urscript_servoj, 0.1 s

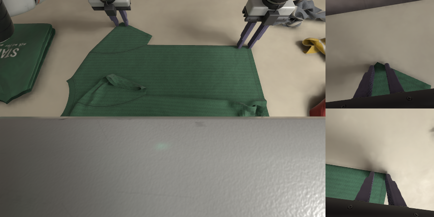R joints 89 33 -108 52 -79 73 -163, 613 -324 839, 4 0 -100, 0 -100 0, 32. L joints 86 11 -110 38 91 -52 32, 734 174 842, 42 0 -91, 0 -100 0, 30. Torso joints 357. Base. Head 0 66. Camera 130 0 1302, 41 0 -91, 0 -100 0
servoj([1.5596, 0.5738, -1.8933, 0.9052, -1.3800, 1.2734, -2.8370]) # right
rq_move(192) # right
servoj([1.5039, 0.1980, -1.9187, 0.6711, 1.5882, -0.9145, 0.5556]) # left
rq_move(195) # left
set_torso([0.357])
set_base([0.000, 0.000, 0.0000])
set_head([0.0001, 1.1504])

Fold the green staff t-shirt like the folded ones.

servoj([1.5544, 0.5722, -1.8932, 0.9019, -1.3808, 1.2692, -2.8382]) # right
servoj([1.4954, 0.1897, -1.9147, 0.6513, 1.5906, -0.9120, 0.5440]) # left
